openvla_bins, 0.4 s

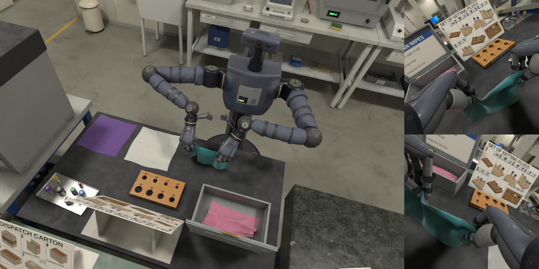R -48 80 1378, 14 71 69, -36 68 -64, 0, tips 14 37 125, 22 50 126, 5 49 125, -13 47 122, -28 48 109. L 85 112 1316, -27 54 80, 50 -63 60, 0, tips 12 -45 123, 22 -52 126, 4 -57 123, -12 -48 122, -28 -50 109. Base. Camera 2005, 6 -63 -77

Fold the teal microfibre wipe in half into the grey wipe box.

128 118 108 129 122 124 0 128 128 128 128 128 128 128 128 128 128 128 128 128 128 128 130 125 121 125 129 124 0 128 128 128 128 128 128 128 128 128 128 128 128 128 128 128 128 128 128
